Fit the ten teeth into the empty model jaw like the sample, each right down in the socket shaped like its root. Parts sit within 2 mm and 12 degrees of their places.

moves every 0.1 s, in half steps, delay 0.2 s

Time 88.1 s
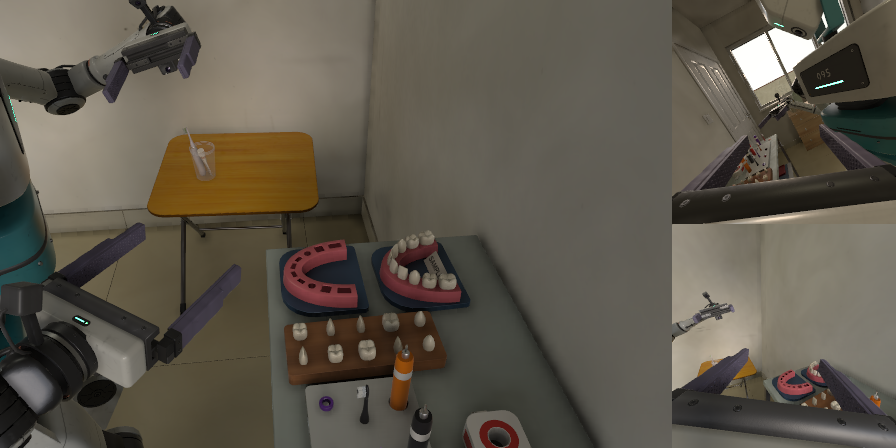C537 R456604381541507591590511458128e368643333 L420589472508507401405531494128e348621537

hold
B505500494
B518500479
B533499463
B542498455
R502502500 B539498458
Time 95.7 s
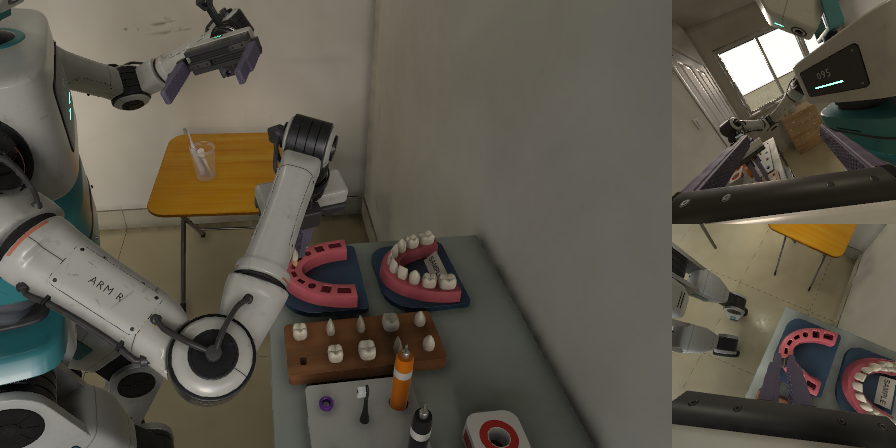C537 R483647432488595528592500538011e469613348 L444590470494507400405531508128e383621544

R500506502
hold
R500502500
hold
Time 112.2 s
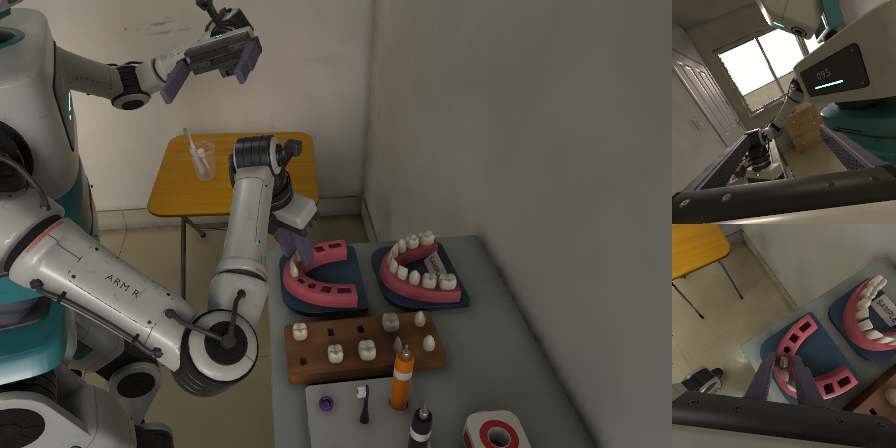C537 R485661446519594528583500444032e466622357 L444589470494507400405531508128e383621544

R569470453502472500500e504472454
R578486446502468500500
R581498442500466500500
R583500443500466498500
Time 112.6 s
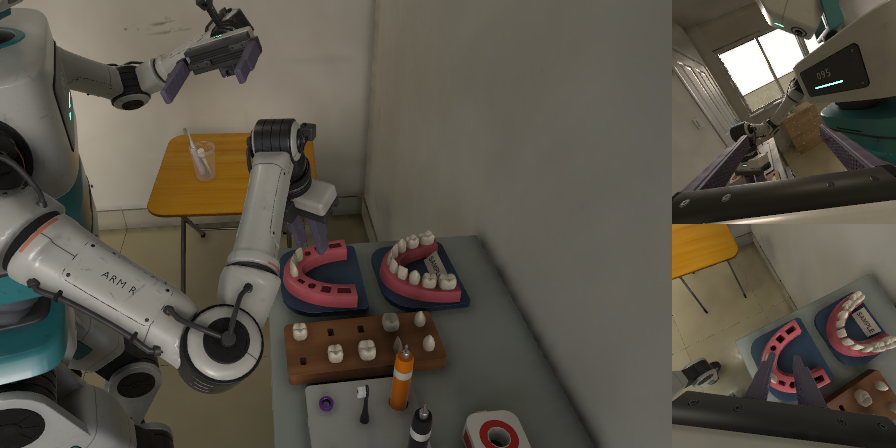C537 R494651441516594530589500454032e468616352 L444589470494507400405531508128e383621544

R583500443502466498500
R583500443502466498500
R582500445500466498500
R580500444500466498500
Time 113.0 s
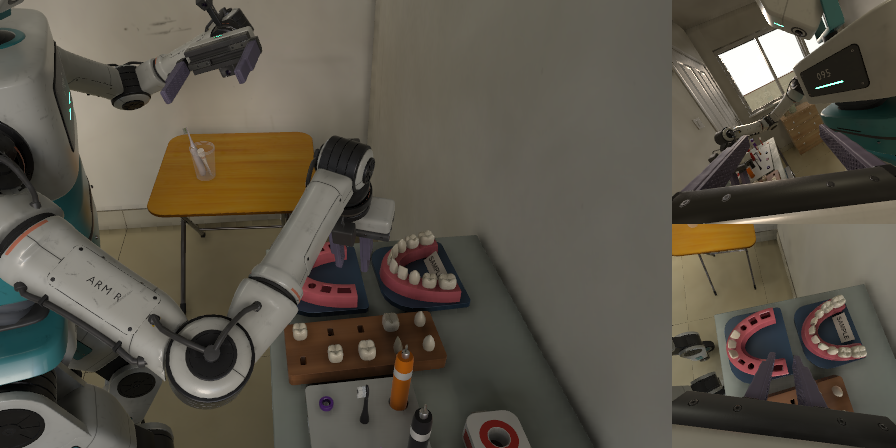C537 R511651428507594534598500478032e468611345 L444589470494507400405531508128e383621544

R576504446500468498500
R572512449500472498500
R554518463500478498500
R529524480498486498500
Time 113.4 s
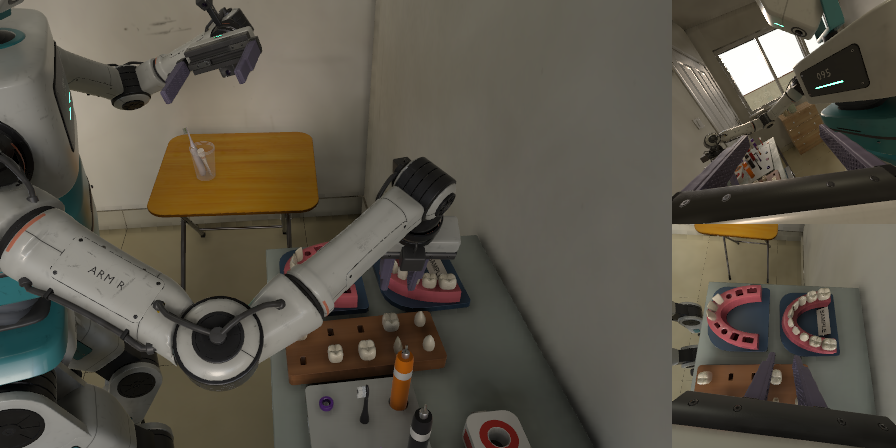C537 R531652414497593536600500506032e473604349 L444589470494507400405531508128e383621544

R513520492
R505510497
hold
hold
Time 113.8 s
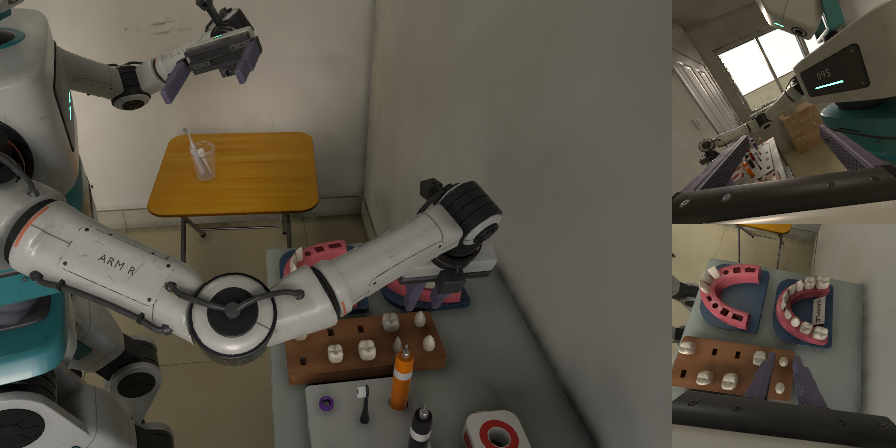C537 R536655410494593536599500515032e474603352 L444589470494507400405531508128e383621544

R500500502500500500500
hold
hold
R500518500
R500536500
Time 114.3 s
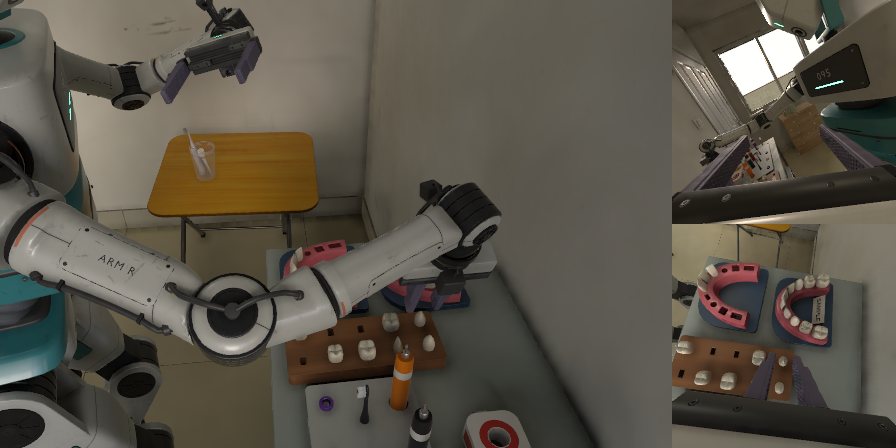C537 R537656410495593535599500515032e474604352 L444589470494507400405531508128e383621544

R500538500
R500528500
R500518498
R502510498
